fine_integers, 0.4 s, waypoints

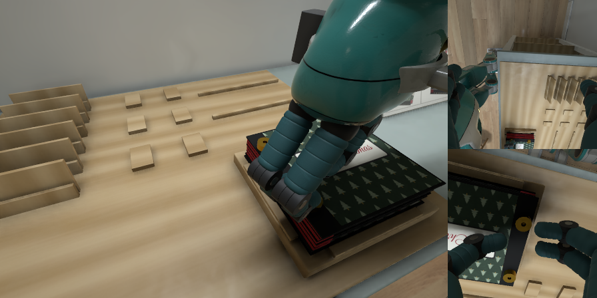R 271 -153 88, 0 0 -100, -27 96 0, 27, tips 0 -24 131, 12 20 130, -12 20 131. L 289 343 355, 1 0 -100, 100 0 1, 126, tips 0 75 145, 12 -74 147, -12 -74 147. Base. Head -22 42. Camera 186 -31 245, 69 -28 -67, -37 -93 0
27061,-15274,8806,-4226,31075,60,2718,0,-2420,13067,1152,1978,13016,-1151,2038,13088,28874,34256,35500,22144,22220,119,12610,0,7514,14544,1151,-7405,14655,-1151,-7405,14655,0,0,0,-3838,7342

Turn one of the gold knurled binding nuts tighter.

31357,-15290,9895,5385,30954,89,2452,0,-2202,12992,1152,2054,13105,-1151,2026,13096,28902,34264,35444,22144,22223,112,12610,0,7515,14544,1152,-7405,14655,-1151,-7405,14655,-3,3,0,-3825,7327
